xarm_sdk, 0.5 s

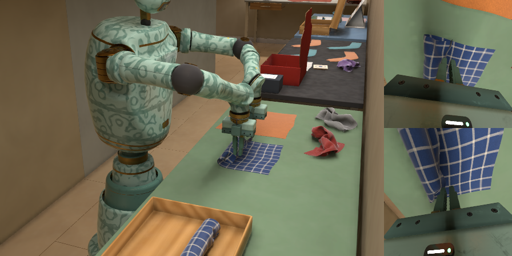R 474 -90 851, 0 0 -100, 100 0 0, 8. L 478 83 852, 0 0 -100, 100 -3 0, 8. Base. Camera 805 -1463 1512, -32 87 -38, 94 34 0
right.set_servo_cartesian([473.5, -90.1, 850.7, -180.0, -0.1, 90.0])
right.set_gripper_position(63)
left.set_servo_cartesian([478.4, 82.7, 851.6, -179.9, -0.2, 88.2])
left.set_gripper_position(64)
base.move(0.0, 0.0, 0.0)

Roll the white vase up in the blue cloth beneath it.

right.set_servo_cartesian([483.8, -90.6, 852.1, -180.0, -0.1, 90.0])
right.set_gripper_position(226)
left.set_servo_cartesian([488.8, 82.4, 853.1, -180.0, -0.2, 88.2])
left.set_gripper_position(228)
base.move(0.0, -0.2, 0.0)
